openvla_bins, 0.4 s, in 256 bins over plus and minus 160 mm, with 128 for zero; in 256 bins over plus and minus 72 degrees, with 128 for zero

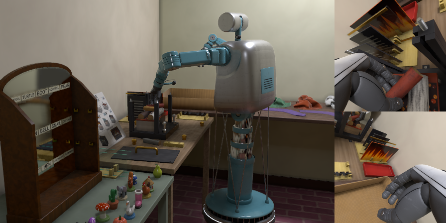R 258 -355 2922, 0 98 22, -93 8 -35, 18, tips 15 30 124, 24 63 125, 6 63 125. L -77 -41 2411, -6 100 3, 47 6 -88, 20, tips 14 -29 124, 23 -64 125, 6 -64 125. Base. Camera 644, 0 -98 -22

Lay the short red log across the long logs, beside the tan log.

128 128 128 128 128 128 47 128 128 128 128 128 128 128 128 128 128 129 128 128 128 128 60 127 140 131 129 122 130 128 122 130 128 128 128
